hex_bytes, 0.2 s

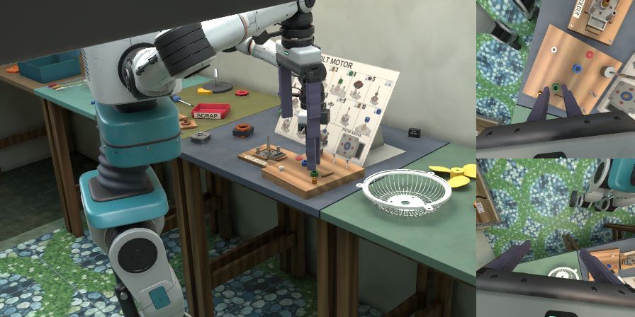R 101 452 1241, 0 100 0, -32 0 95, 128. L 166 705 1591, 0 100 1, 37 -1 93, 32. Base. Camera 771, -3 39 92, 100 6 0

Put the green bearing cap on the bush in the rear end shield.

8008008008008008000007FB804801800800800BFD800800800
